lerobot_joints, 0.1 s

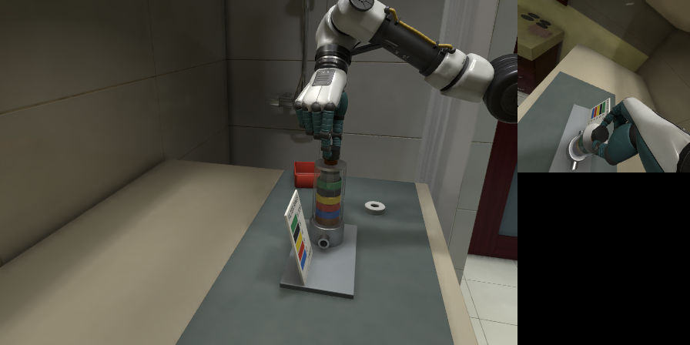R joints 51 21 68 53 -105 -50, 578 -292 205, -10 7 -99, 52 85 1, 15, tips 16 26 124, 15 66 125, 6 45 63, -10 42 56, -22 42 51. Torso joints 448. Base. Camera 718 346 410, -2 -93 -37, -100 2 -1
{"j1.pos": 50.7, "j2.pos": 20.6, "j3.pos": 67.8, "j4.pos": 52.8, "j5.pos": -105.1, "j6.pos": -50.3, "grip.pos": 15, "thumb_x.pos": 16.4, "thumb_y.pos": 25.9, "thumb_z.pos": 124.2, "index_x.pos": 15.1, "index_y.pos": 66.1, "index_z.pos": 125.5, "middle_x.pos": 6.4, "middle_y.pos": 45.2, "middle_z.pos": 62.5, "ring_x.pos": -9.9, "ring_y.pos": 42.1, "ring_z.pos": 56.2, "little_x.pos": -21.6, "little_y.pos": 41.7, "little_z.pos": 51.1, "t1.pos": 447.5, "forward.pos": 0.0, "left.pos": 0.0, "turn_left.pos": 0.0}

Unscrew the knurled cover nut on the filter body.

{"j1.pos": 46.8, "j2.pos": 21.3, "j3.pos": 74.6, "j4.pos": 51.2, "j5.pos": -101.5, "j6.pos": -39.7, "grip.pos": 16, "thumb_x.pos": 16.4, "thumb_y.pos": 23.9, "thumb_z.pos": 124.2, "index_x.pos": 15.1, "index_y.pos": 68.1, "index_z.pos": 125.5, "middle_x.pos": 6.4, "middle_y.pos": 44.5, "middle_z.pos": 63.3, "ring_x.pos": -10.0, "ring_y.pos": 42.4, "ring_z.pos": 55.9, "little_x.pos": -21.3, "little_y.pos": 41.7, "little_z.pos": 51.1, "t1.pos": 447.5, "forward.pos": 0.0, "left.pos": 0.0, "turn_left.pos": 0.0}
